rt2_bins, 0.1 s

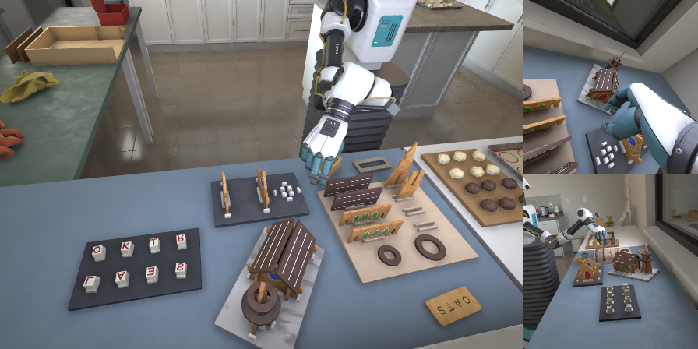R 644 -430 159, 11 -5 -99, 72 -69 11, 22, tips 15 28 124, 24 65 125, 6 65 125, -10 40 66, -22 39 60. Base. Camera 1072 -681 624, -69 17 -70, 20 98 4

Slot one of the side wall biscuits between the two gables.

0 134 137 126 124 130 141 197 128 128 128 128 128 128 128 128 128 128 128 128 128 128 128 128 128 128
